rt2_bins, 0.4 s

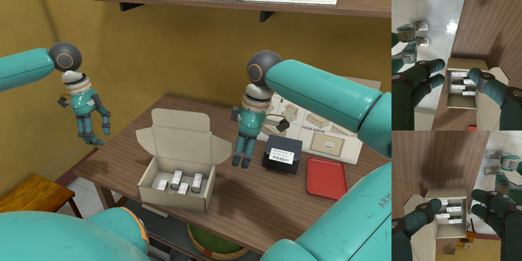R 458 -197 234, -1 13 -99, -100 0 1, 40, tips 0 -29 145, 12 28 146, -12 28 147. L 458 207 233, -1 -14 -99, 100 0 -1, 32, tips 0 25 145, 12 -24 146, -12 -24 146. Base. Camera -39 -223 676, 77 22 -59, 25 -97 -4

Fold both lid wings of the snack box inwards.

0 152 142 129 135 117 128 187 128 130 128 128 125 128 128 126 128 152 113 129 121 118 128 189 128 128 128 128 128 128 128 128 128 128 128 128
